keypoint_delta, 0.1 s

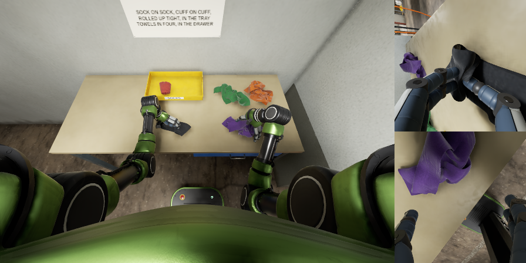R 275 701 369, 0 100 0, 61 0 -79, 126, tips 0 -75 145, 12 74 147, -12 74 146. L -131 811 449, 73 65 -21, -62 76 17, 6, tips 0 13 144, 12 -10 146, -12 -10 146. Base. Head 0 63. Camera 1674, 0 89 45, 100 0 0

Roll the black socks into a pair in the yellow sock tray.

R500500500500500500500500500t500500500i500500500m500500500 L517485497435553517497516498t500519502i500480500m500480500 B500500500 E500500
